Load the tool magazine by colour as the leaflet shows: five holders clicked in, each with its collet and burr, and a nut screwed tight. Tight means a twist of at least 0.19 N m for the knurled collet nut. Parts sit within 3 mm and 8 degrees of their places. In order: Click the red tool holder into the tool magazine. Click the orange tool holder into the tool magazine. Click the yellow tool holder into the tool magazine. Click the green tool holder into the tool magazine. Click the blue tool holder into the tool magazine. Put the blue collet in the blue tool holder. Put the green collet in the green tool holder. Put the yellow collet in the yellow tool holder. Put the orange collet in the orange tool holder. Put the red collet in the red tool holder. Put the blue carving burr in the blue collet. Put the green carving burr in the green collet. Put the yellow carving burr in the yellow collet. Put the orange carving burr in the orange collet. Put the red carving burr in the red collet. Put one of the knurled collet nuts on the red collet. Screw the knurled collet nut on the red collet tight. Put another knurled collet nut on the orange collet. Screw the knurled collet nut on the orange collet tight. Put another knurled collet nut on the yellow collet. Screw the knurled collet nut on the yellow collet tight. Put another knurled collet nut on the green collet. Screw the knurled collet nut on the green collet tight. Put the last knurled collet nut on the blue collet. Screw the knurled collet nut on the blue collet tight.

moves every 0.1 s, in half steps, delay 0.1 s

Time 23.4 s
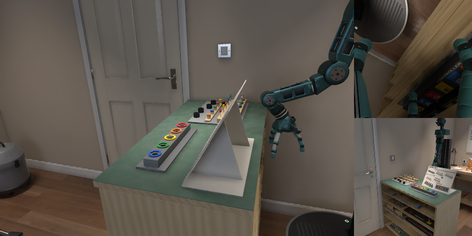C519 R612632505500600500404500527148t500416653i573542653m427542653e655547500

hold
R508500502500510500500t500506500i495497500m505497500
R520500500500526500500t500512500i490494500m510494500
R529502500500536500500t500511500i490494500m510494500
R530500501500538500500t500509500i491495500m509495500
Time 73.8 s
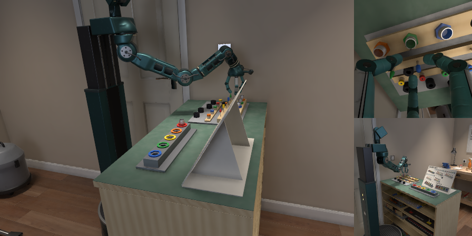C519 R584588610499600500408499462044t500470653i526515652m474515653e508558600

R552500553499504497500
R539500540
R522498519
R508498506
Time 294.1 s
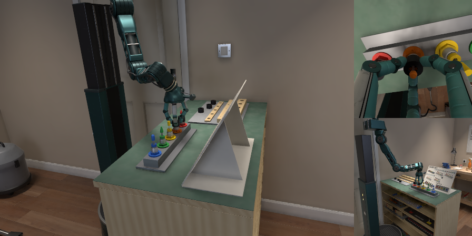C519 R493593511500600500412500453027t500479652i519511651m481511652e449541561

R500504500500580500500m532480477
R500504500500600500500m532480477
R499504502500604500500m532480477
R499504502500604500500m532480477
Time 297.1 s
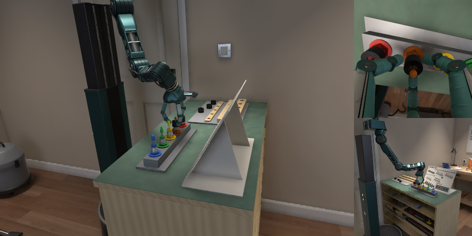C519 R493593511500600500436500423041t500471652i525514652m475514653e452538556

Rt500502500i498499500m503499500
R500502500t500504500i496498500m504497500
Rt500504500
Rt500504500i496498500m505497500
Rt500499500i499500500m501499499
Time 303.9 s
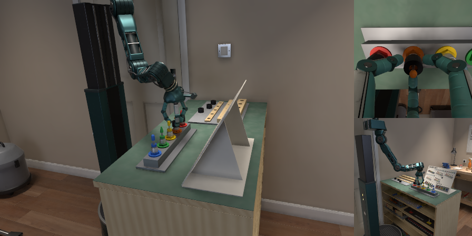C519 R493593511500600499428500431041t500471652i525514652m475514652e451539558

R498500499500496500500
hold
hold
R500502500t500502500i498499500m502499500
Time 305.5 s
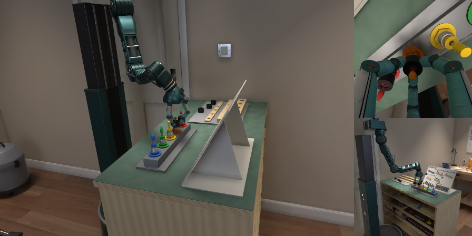C519 R493594510499600500400499507027t500478651i519511651m481511651e446545570

R502498501498608499500m529483480
R502498501498568499500
R502498501498526499500
hold
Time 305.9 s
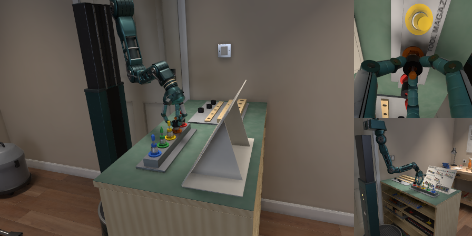C519 R493594510500600500429500570027t500478651i519511651m481511651e445547577

hold
Rt500518491i478487487m523486486
R502496501t500506498i492495497m508495497
Rt500499500i501500500m499500500
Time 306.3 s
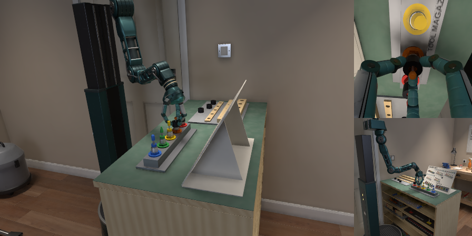C519 R493594510500600500430500572028t500478651i519511651m481511651e445548578

R502496501501492503500t500499500
R500496500501454503500t500499499i501501499m499501499
R500498500500412500500t500498499i501500499m498501499
R500500500501390498500m498501500
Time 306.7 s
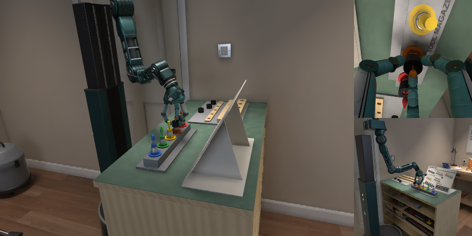C519 R493593511499600500416499554033t500475651i522513651m479512652e445547576

R498502499500386500500t500499500
R499500497500384500500
R501500498502384501500
R501500498502386501500t500499501i501501501m498501501
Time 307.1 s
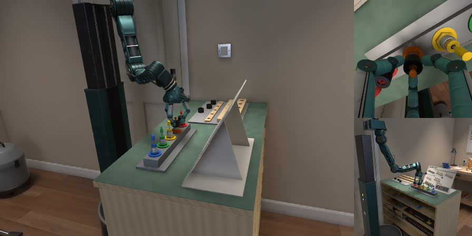C519 R493593510500600499403499474036t500474651i522513651m477513652e447544567

R500500500503394499500t500498501i502501501
R502498501503432499500i502501501
Rt500498501i502501501m499501500
hold
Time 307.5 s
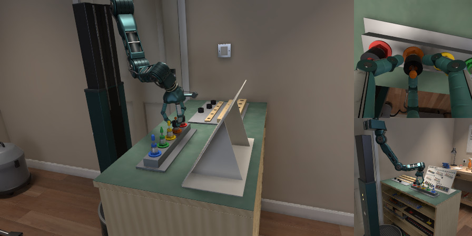C519 R493593510500600500436500423039t500472652i524514652m476514652e452538556

R497500501500500500500
hold
R500500500
Rt500503500i497499500m502499500
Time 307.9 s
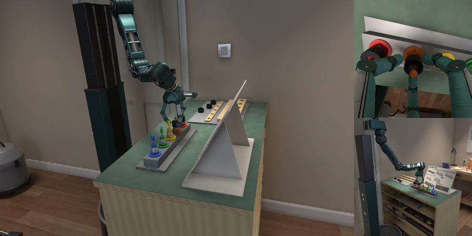C519 R493593511500600500436500423041t500471653i525514653m475514652e452538556

R501500498t500506500i496497500m504498500
R501502498
Rt500505500i496497500m504498500
R500502500t500505498i495497498m505497498
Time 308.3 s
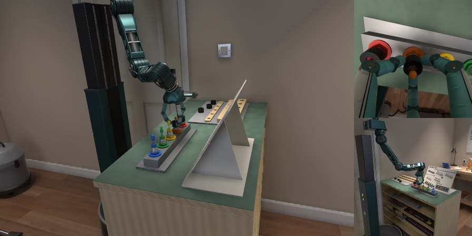C519 R493593510500600500436500423033t500476653i521512653m478513653e452537556

Rt500513494i484491492m517490492
R500502500500508500500t500521489i475485484m526485484
R500502500499546502500t500519491i477487486m524486486
R500500500499588502500t500518491i478487487m522487487
R499500502498610499500i477487487m523487487
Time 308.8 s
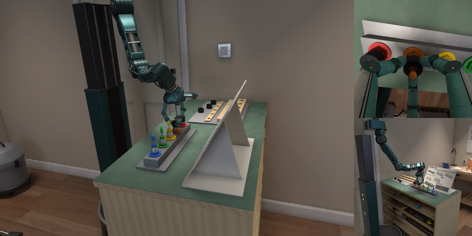C519 R493594510499600500426500432028t500478652i519511651m480512652e451539558

R499500502498614499500t500519491i477487486m524486486
R499500502498614499500
R499500502500616500500
R499500502500614500500
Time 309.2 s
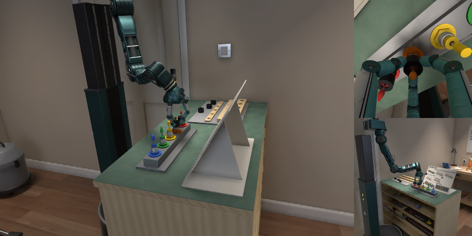C519 R493594510499600500400499507028t500478652i519511651m480512652e446545570

R499500502498606499500
R502500501497568501500
R502500501497526501500
hold
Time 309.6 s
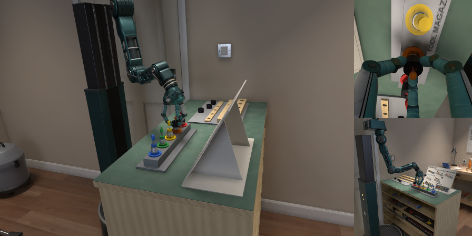C519 R493594510500600500429500570028t500478652i519511651m480512652e445547577

hold
R502498501t500514494i482490491m518490491
Rt500505498i494496497m506496497
R502496501t500499500i501500500m499500500
R502496501500494500500t500499500
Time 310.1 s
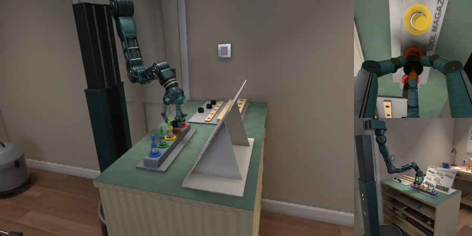C519 R493594510500600500430500571030t500477652i520512652m479512652e445547577

R499498502502454501500t500499500i501500500m499501500
R497500501502412501500t500498500i501500500m498501500
R500500500500390500500t500497499i502501499m497502499
R501500498500386500500m498501500
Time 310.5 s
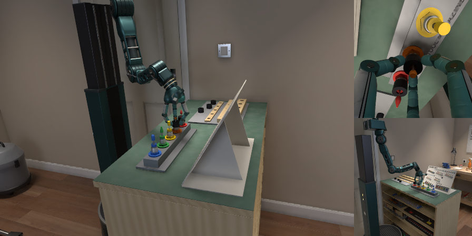C519 R493593511499600500407499536035t500475652i522513652m478513652e445547575

R501500498501386498500
R499500497501386498500t500499500
R498500499500384500500t500499501i501501501m499500501
R500498500502392501500t500499501
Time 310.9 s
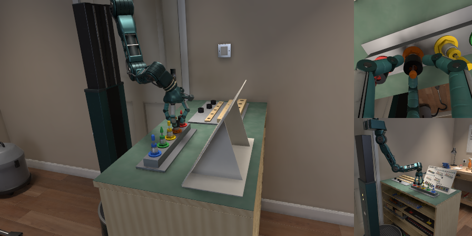C519 R493593510500600499411500455039t500472651i524514651m476514652e448542564

R502498501502432501500t500499501
hold
hold
hold
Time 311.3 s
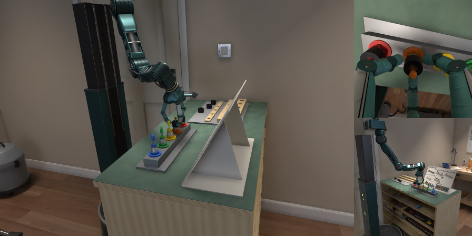C519 R493593510500600500436500423041t500471653i525514652m475514653e452538556

R498502499t500503500i498499500m503498500
R499502497500500500500t500505500i496498500m505497500
R501502498t500505500
Rt500505500i496498500m504498500
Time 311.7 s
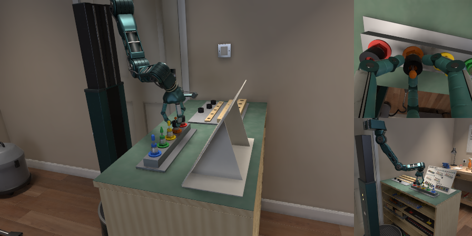C519 R493593510500600500436500423035t500475653i523513652m478513653e452538556

Rt500502499i499500500m502499499
R500502500500508500500t500511495i487493494m515491493
R500502500500546500500t500517492i480488489m523487487
R500502500500588500500t500515493i482490490m520488489
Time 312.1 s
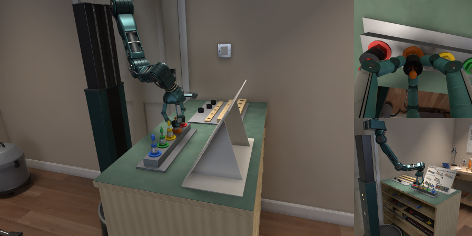C519 R493594510500600500432500427030t500477652i520512652m480512652e452538556

R500500500500610500500t500514494i484491492m519489490
R500500500498614499500t500516493i482490490m521488488
R499500502498614499500t500518492i479488488m524486486
R499500502500614500500t500520490i477487486m526485484
